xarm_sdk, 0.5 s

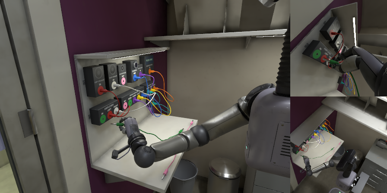R 581 -6 211, 82 -47 -32, 12 -41 90, 3, tips 13 29 105, 14 50 106, 5 38 54, -8 35 48. Base. Camera 192 539 534, 43 -85 -30, -90 -44 -4
arm.set_servo_cartesian([580.8, -5.6, 210.8, 109.8, -16.2, 54.3])
arm.set_gripper_position(29)
arm.move_thumb(12.8, 28.8, 105.0)
arm.move_index(13.6, 50.5, 106.4)
arm.move_middle(5.2, 37.9, 54.4)
arm.move_ring(-8.3, 35.4, 48.2)
base.move(0.0, 0.0, 0.0)

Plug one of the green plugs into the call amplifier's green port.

arm.set_servo_cartesian([605.1, -2.9, 218.1, 103.2, -14.8, 47.6])
arm.set_gripper_position(0)
arm.move_thumb(14.1, 38.4, 102.1)
arm.move_index(14.6, 39.5, 102.4)
arm.move_middle(5.2, 37.8, 54.2)
arm.move_ring(-8.3, 35.6, 48.8)
base.move(0.0, -0.2, 0.0)
